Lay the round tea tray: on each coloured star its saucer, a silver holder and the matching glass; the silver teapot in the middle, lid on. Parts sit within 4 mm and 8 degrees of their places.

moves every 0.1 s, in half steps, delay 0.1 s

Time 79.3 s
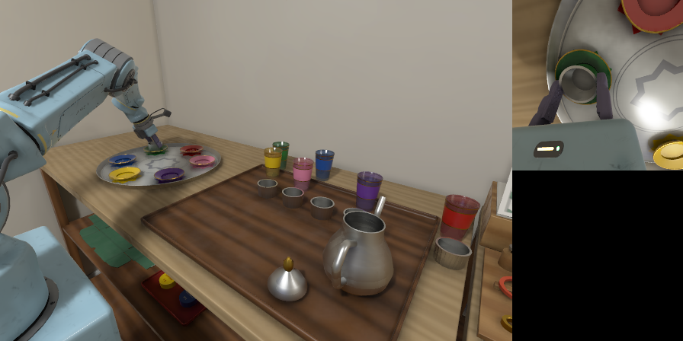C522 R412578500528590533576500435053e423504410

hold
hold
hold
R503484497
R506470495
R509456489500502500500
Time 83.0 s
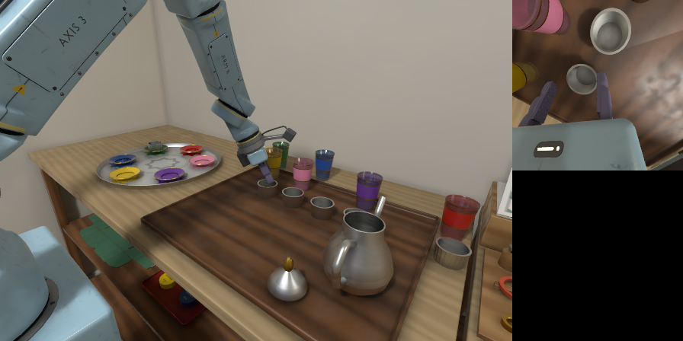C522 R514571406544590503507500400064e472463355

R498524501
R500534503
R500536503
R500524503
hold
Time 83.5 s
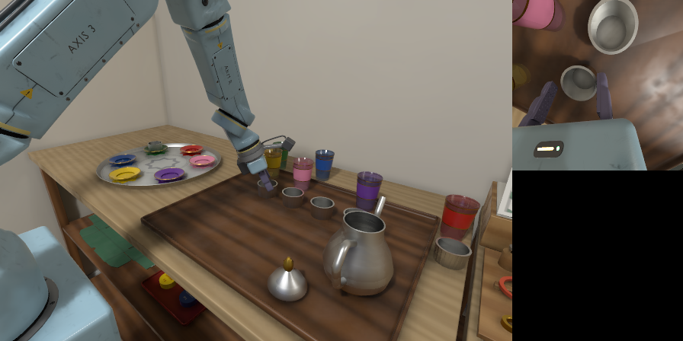C522 R514577406544590503507500400064e474467358

hold
R500500500500500500460
R500500500500500500460
R499500498500500500460
R500500500500500500460
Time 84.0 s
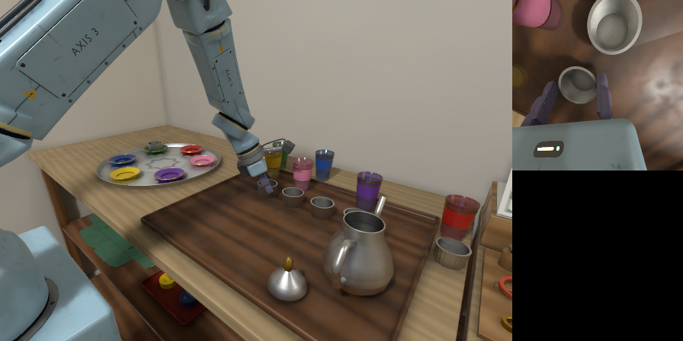C522 R514578406544590503507500400056e474467359

R500500500500500500490
R500500500500500500490
R500500500500500500490
hold
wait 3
R500488500
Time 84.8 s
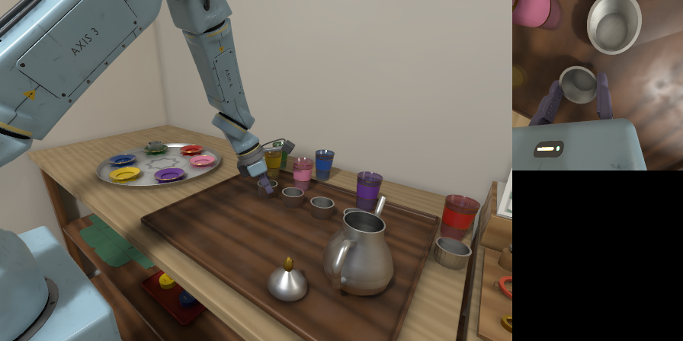C522 R514578406544590503507500400052e474467359

R498472501
R497458505
R489454515500498500500
R472460539498494501500
R455470564500488500500
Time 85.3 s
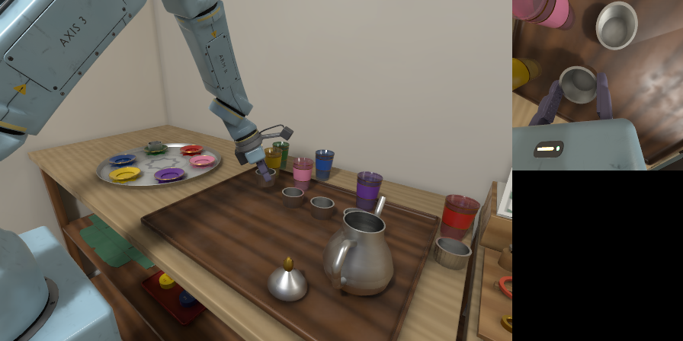C522 R512569409544590504508500400052e471463356

R445480577500484500500
R439486583500484500500e484510534
R438492585500484500500
R438494585500484500500
R437494587500484500500
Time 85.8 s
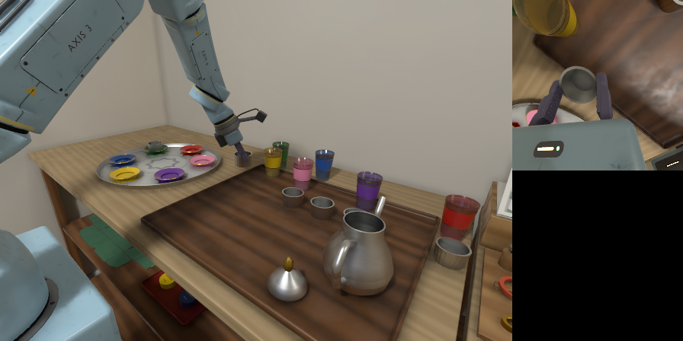C522 R496565431542590509522500402052e466464364

R438498585500484500500
R438500585502484499500
R438498585502484499500
R437498587500484500500
R438502585501484502500
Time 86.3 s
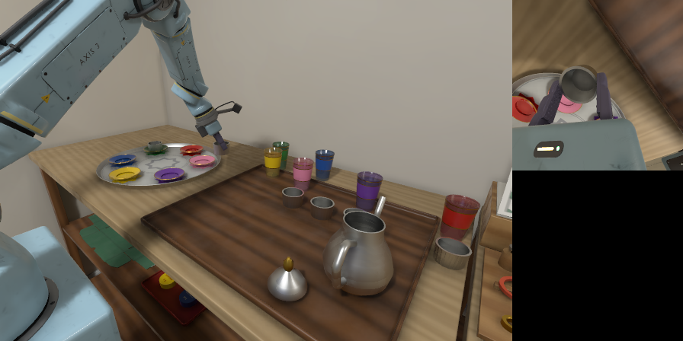C522 R479564454541590516537500407052e459471378

R437502584501484502500e479540549
R438502585500484500500e476544552
R438506585500484500500e468548553
R436508585502482499500e463552552
R437510584502484499500
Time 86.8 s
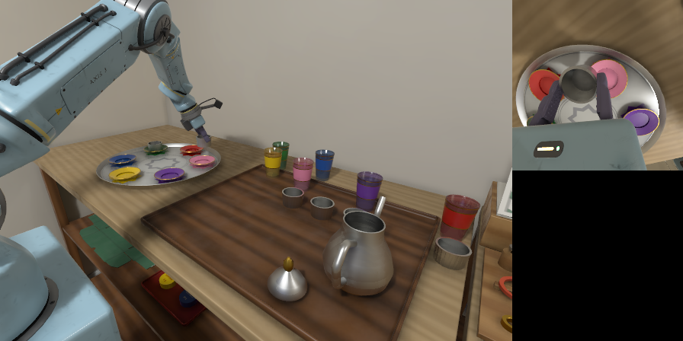C522 R461565478537590522550500414052e451482392

R439514583500484500500
R448522572500486500500
R459528557502488499500
R476530533
R492528512
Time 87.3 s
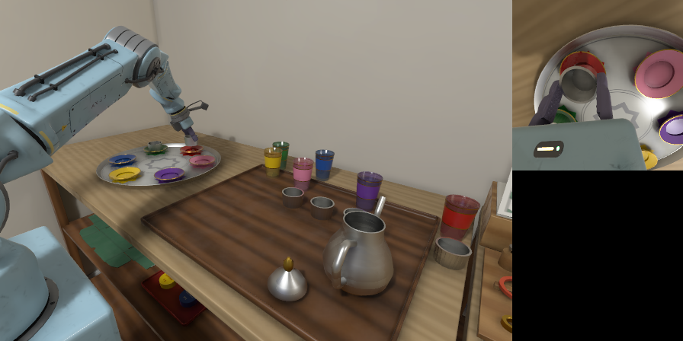C522 R447571497535590526561500421052e440499405

R501516502501500502500
R500506500
hold
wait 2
R499508498
R499518498
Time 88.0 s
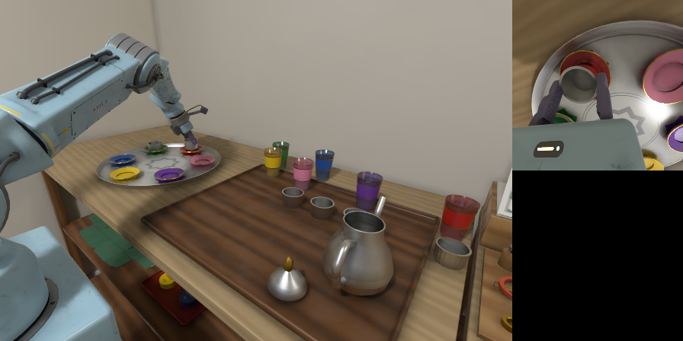C522 R447574497534590527561500421052e439502407

R500520500
R500514500
R498506501
hold
hold
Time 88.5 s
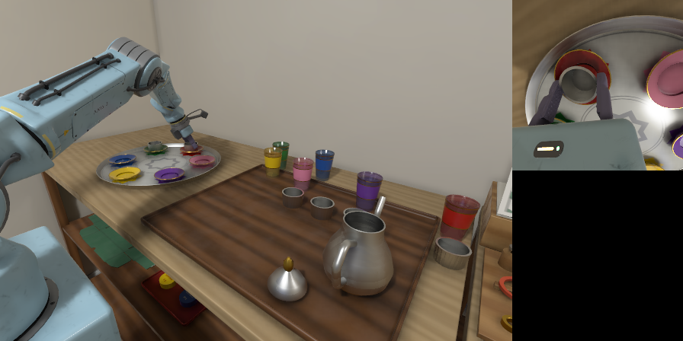C522 R447578497534590527561500421052e439504407

hold
R500502500500500500512
hold
hold
hold
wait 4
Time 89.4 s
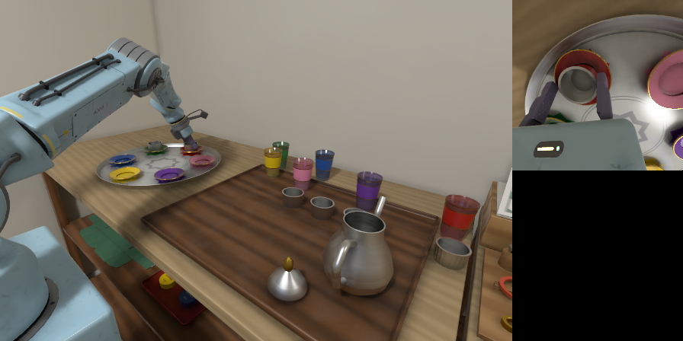C522 R447578497534590527561500421064e439504407

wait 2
R503486497
R505472493
R507458489
R513454484500502500500
R533458462500506500500
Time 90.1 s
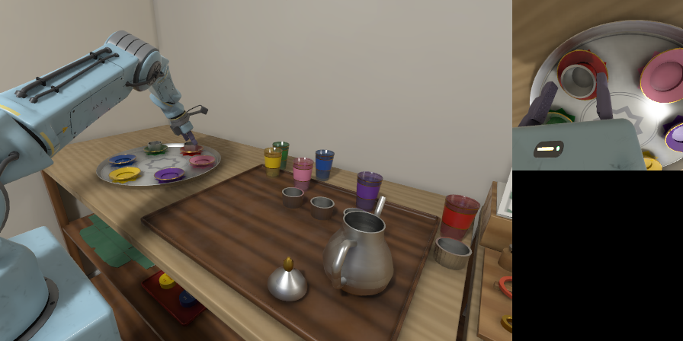C522 R447573496534590527561500421064e440500406

R551470439500508500500e547440456
R562480425500510500500e554440449
R566486416498512501500
R566490414498512501500
R567494415500512500500
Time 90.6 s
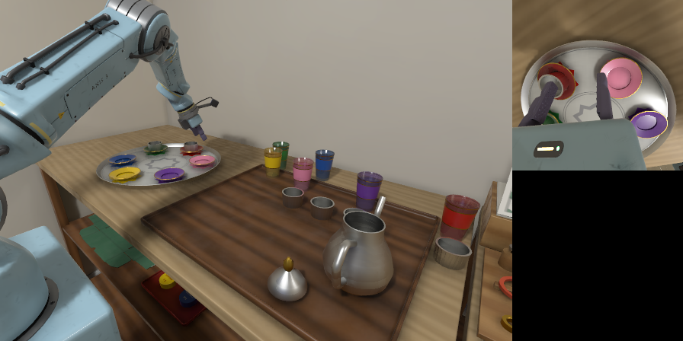C522 R461565479536590524555500416064e451484393

R568496417500512500500
R569498414500512500500
R569498414498512501500e535466445
R567498415498512501500e533470446
R566500416500512500500e529472447
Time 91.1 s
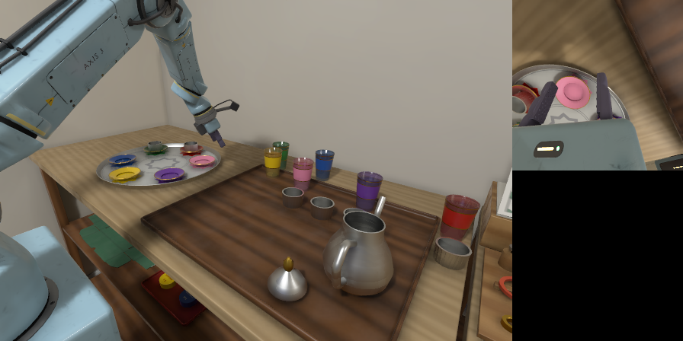C522 R480564456539590520545501411064e460472378

R567500415499512498500e526474447
R567500415499512498500
R567500415500512500500
R569502414500512500500
R568504417498512501500
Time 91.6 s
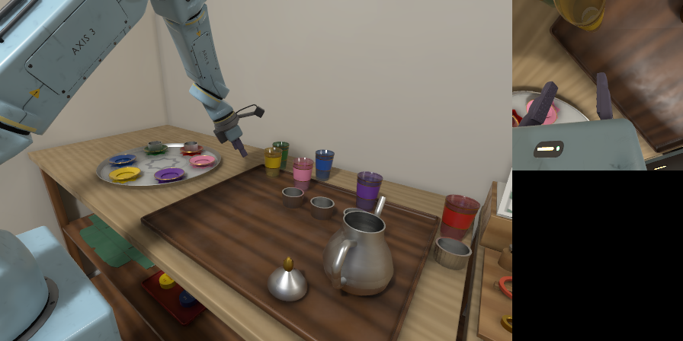C522 R499563432541590515535500406064e467465363

R566504416498512501500
R569504414500512500500
R567508415500512500500e526496453
R566512416500512500500e528500456
R563516419500512500500e526504463
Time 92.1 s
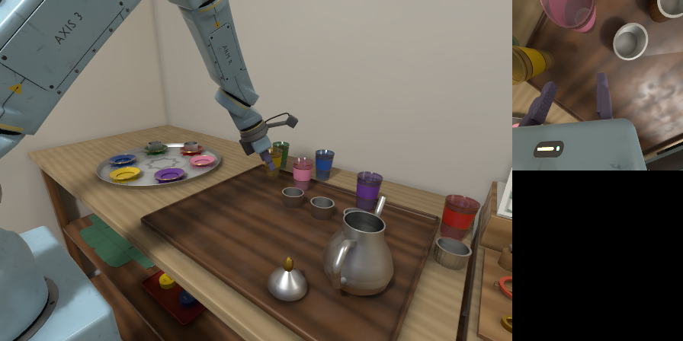C522 R517565409542590510524500403064e473462350

R556520430500510500500e524508469
R537524454500506500500e520510483
R519522473
R508514491
hold
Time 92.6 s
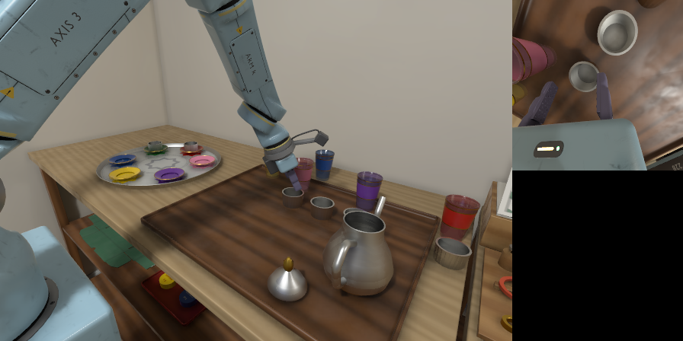C522 R530570393543590508517500401064e479463343

hold
hold
hold
R500508500
R500520500500502500500
R498532501
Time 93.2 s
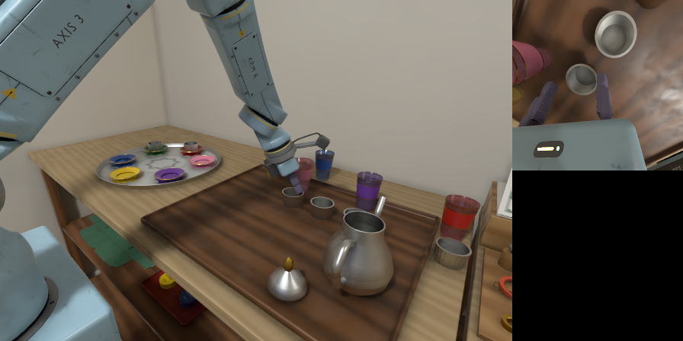C522 R530572393543590507516500401064e480464344

R498536504
R500524503
hold
R500500500
R500500500500500500460
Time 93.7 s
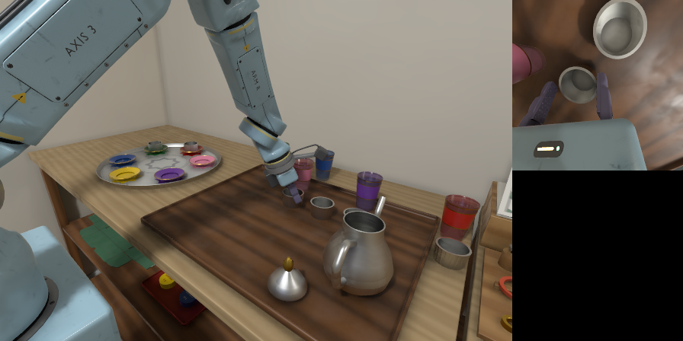C522 R530578394543590507516500401064e482468347

R500500500500500500460
R500500500500500500460
R500500500500500500490
R500500500500500500490
R500500500500500500490
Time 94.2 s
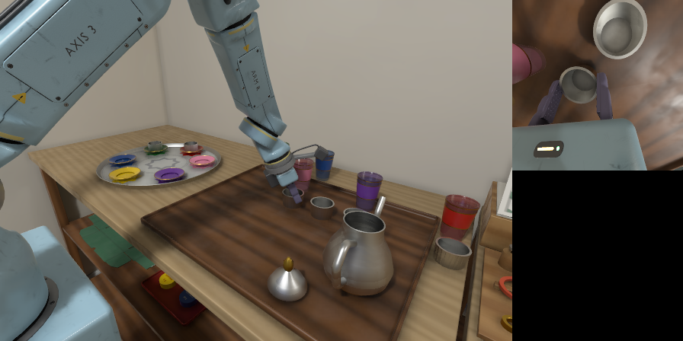C522 R530578393543590507516500401052e482468348

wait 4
R500486500
R498470501
R488460505500498500500
R475456513500496500500
R448464528500494500500
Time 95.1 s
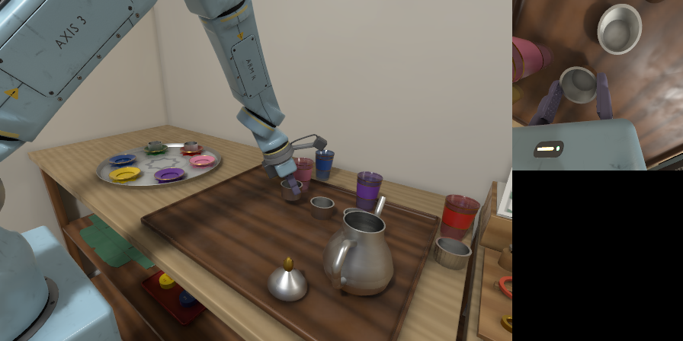C522 R529571394543590507517500401052e479464345

R422474544500492500500
R410484552499492498500
R406488553500492500500e461486528
R406492553500490500500e465490527
R406494553500490500500
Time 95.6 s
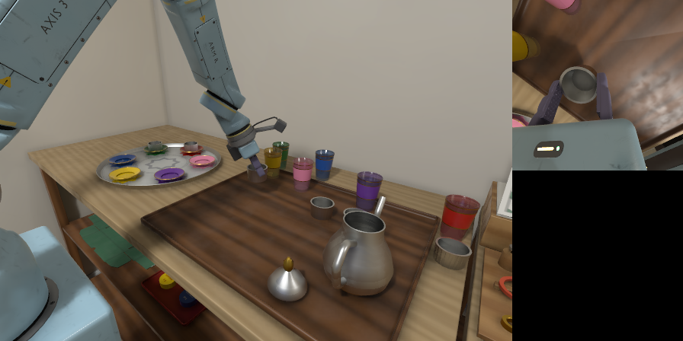C522 R506566407542590511524500403052e468458350

R404494554500490500500
R404496554500490500500
R404498554501490502500
R404498554500490503500
R406500553498490501500
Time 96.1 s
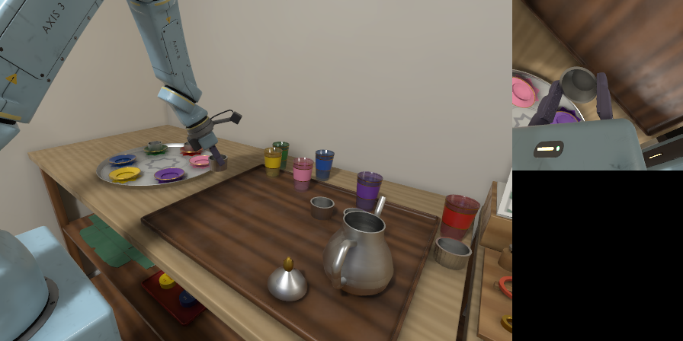C522 R479564422541590515534500406052e457456360

R404500554500490500500e469510541
R403500555502490499500e469512541
R406500553500490500500
R403500552500490500500
R402500554500490500500
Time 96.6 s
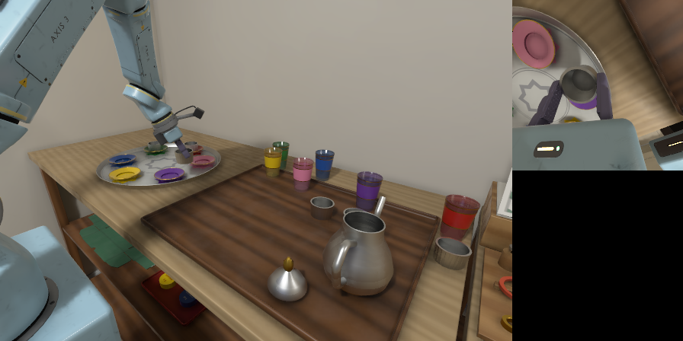C522 R453564436539590518543500410052e448459371

R404502554500490500500
R407502554500490500500
R404502554500490500500
R403504552500490500500e459530545
R403506552501490502500e458536546
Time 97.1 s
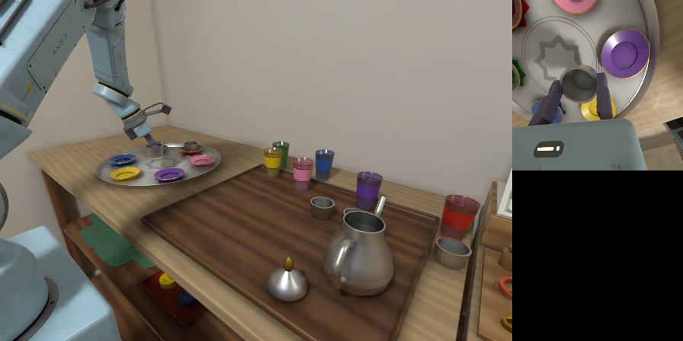C522 R426565451538590522551500414052e436465383

R404508554501488502500e452536543
R404510554502488499500e447540542
R406512553502490499500
R415518548500492500500
R430524538500492500500
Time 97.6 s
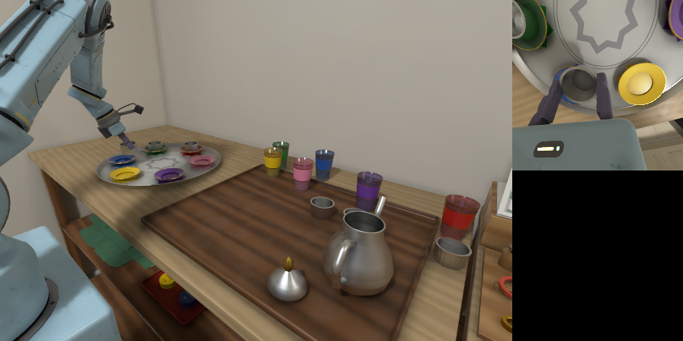C522 R400568465535590526559500419052e422476395

R460530523
R485528510
R498518501
hold
hold
